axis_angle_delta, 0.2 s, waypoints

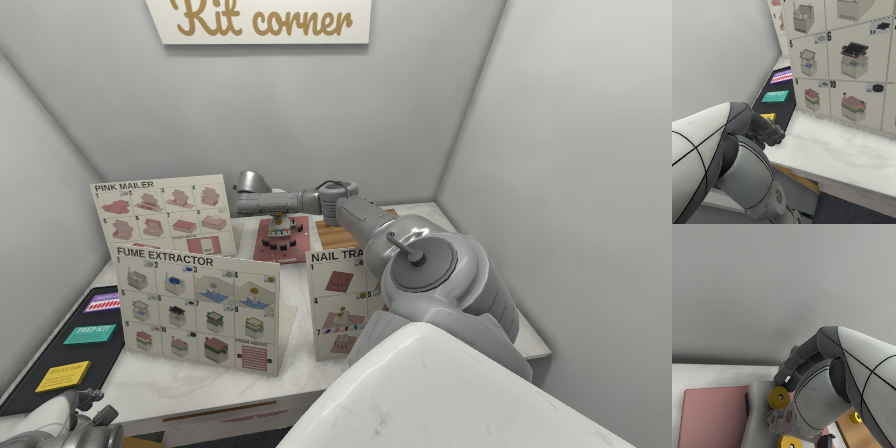R 750 -513 66, -1 -1 -100, 15 -99 1, 30, tips 15 27 134, 25 74 136, 6 74 135, -11 43 69. L 469 134 132, 0 0 -100, -100 0 0, 104, tips 9 10 133, 25 -112 135, 6 -113 135, -11 -113 131. Base. Head -53 41. Camera 108 -68 660, 45 -60 -66, -79 -61 0

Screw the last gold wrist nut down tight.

right position: -0.2 -0.1 0.0; rotation: 0.03 0.00 1.00 25.5; thumb: 0.0 0.0 0.0; index: 0.0 0.0 0.0; middle: 0.0 0.0 0.0; ring: 0.0 0.0 0.2
left position: -0.1 -0.1 0.0
base: 0.0 0.0 0.0
head: 0.1 0.0
